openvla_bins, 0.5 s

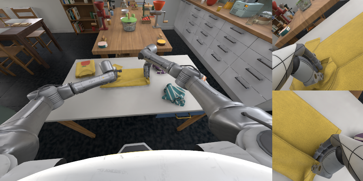R 94 -126 824, 5 96 27, -6 -27 96, 16, tips 16 34 134, 25 67 135, 6 67 135, -11 67 132. L -187 -118 827, 1 60 80, 9 80 -60, 7, tips 17 -39 134, 25 -62 135, 6 -61 134, -12 -58 131. Base. Camera 1411, 0 -60 -80

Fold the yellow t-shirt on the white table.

126 102 124 156 125 130 75 127 122 128 128 135 128 128 134 129 128 135 128 126 107 114 128 121 121 52 127 134 128 128 120 129 128 121 128 128 117 128 128 128 128
